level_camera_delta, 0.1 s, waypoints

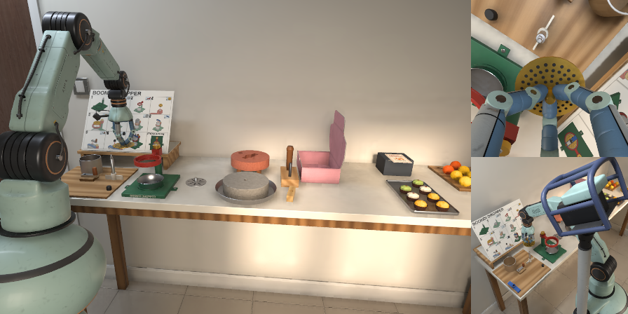R -469 361 1245, 0 100 1, 3 -1 100, 5, tips 0 -11 146, 10 7 146, -8 5 146. Base. Camera 525, 0 33 95, 100 0 0

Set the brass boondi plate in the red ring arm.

R540500470500502500509t500520488i475484481m523486482 B500500500
